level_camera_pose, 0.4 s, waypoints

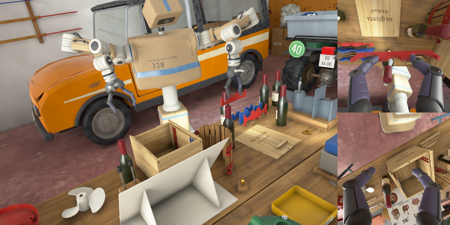R -283 439 1084, 21 98 -1, 97 -21 6, 86, tips 0 -51 146, 0 51 147. L 280 477 1171, -4 100 -8, -77 -8 -64, 67, tips 0 43 146, 0 -40 146. Base. Camera 730, -6 42 91, 99 14 0
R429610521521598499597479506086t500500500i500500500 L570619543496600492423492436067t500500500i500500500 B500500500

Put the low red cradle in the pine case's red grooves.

R429610521522598499597478506086 L570619543496600492423492436052t500483498i500526495 B540400456
